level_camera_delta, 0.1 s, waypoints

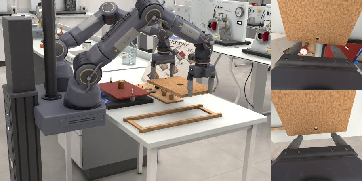R 294 458 1542, 1 100 -1, 87 0 49, 100. L 146 459 1803, 0 100 2, -87 1 -49, 101. Base. Camera 593, 1 28 96, 100 -2 0

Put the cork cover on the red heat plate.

R474499520502500501499 L478498509498500500499 B500501500
